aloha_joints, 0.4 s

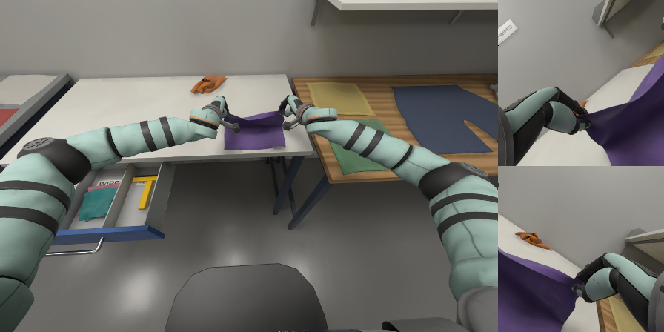R joints 60 53 -52 96 26 -46 91, 676 -156 916, 49 30 -82, 86 1 51, 0, tips 14 36 103, 17 46 105, 4 44 104. L joints 79 41 -73 91 27 -68 112, 676 51 916, 51 -17 -84, -86 0 -52, 0, tips 12 -34 105, 19 -42 105, 3 -36 104. Torso joints 201. Base. Head -3 45. Camera 166 -5 1310, 57 -4 -82, -5 -100 1
[1.375, 0.713, -1.266, 1.591, 0.470, -1.182, 1.959, 0.00, 0.012, -0.034, 0.105, 0.019, -0.042, 0.105, 0.003, -0.036, 0.104, 1.055, 0.930, -0.914, 1.668, 0.451, -0.802, 1.589, 0.00, 0.014, 0.036, 0.103, 0.017, 0.046, 0.105, 0.004, 0.044, 0.104, 0.201, 0.000, 0.000, 0.000, -0.052, 0.787]

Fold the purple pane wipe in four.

[1.215, 0.705, -1.291, 1.723, 0.096, -1.318, 2.171, 0.00, 0.014, -0.055, 0.096, 0.016, -0.027, 0.098, 0.004, -0.031, 0.101, 0.774, 0.857, -0.770, 1.790, -0.068, -0.754, 1.740, 0.00, 0.015, 0.050, 0.097, 0.017, 0.034, 0.100, 0.004, 0.042, 0.103, 0.201, 0.000, 0.000, 0.000, -0.052, 0.787]
